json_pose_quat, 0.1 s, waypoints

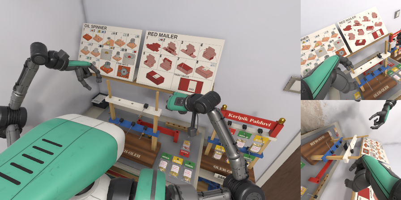R 398 -275 397, 61 -14 -78, 27 96 4, 16, tips 15 25 124, 15 68 126, 6 43 74, -10 40 66, -21 39 59. L 421 99 487, 3 -35 -94, -91 37 -17, 43, tips 15 -18 125, 24 -76 126, 7 -76 126, -10 -40 66, -21 -39 59. Base. Camera -146 -213 841, 80 8 -59, 12 -99 3
{"right": {"position": [0.398, -0.275, 0.397], "rotation": [0.331, 0.136, 0.933, -0.028], "gripper": 0.016, "thumb": [0.015, 0.025, 0.124], "index": [0.015, 0.068, 0.126], "middle": [0.006, 0.043, 0.074], "ring": [-0.010, 0.040, 0.066], "little": [-0.021, 0.039, 0.059]}, "left": {"position": [0.421, 0.099, 0.487], "rotation": [0.085, 0.540, -0.822, 0.158], "gripper": 0.043, "thumb": [0.015, -0.018, 0.125], "index": [0.024, -0.076, 0.126], "middle": [0.007, -0.076, 0.126], "ring": [-0.010, -0.040, 0.066], "little": [-0.021, -0.039, 0.059]}, "base": [0.000, 0.000, 0.000]}

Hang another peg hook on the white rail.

{"right": {"position": [0.409, -0.297, 0.385], "rotation": [0.324, 0.143, 0.935, -0.032], "thumb": [0.015, 0.026, 0.124], "ring": [-0.010, 0.040, 0.065]}, "left": {"index": [0.024, -0.074, 0.126], "middle": [0.007, -0.075, 0.126], "ring": [-0.010, -0.040, 0.065], "little": [-0.021, -0.039, 0.060]}}
